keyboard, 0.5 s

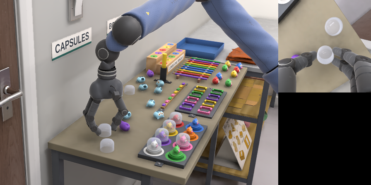R -84 627 1235, -1 100 0, -92 -1 -40, 36, tips 0 -30 177, 15 29 178, -15 29 178. Base. Camera 1452, 2 37 93, 100 -5 0

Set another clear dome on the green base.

> d99 r44 s52 q6 x14
